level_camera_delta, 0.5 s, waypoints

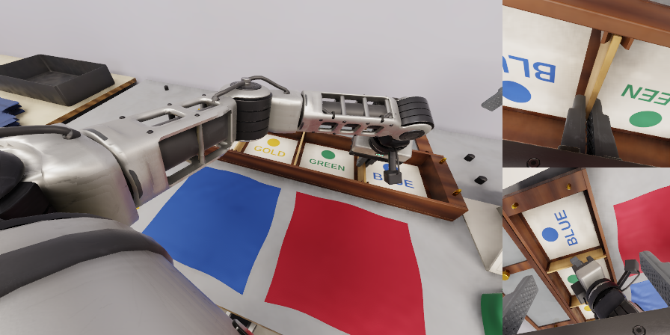R 418 178 281, -23 97 11, -42 0 -91, 110. L 307 381 387, 14 91 40, -94 0 34, 4. Base. Head 35 46. Camera 420, 0 72 69, 100 0 0

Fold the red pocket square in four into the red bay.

R500500500 L500492500500500500524 B500500500 E500500
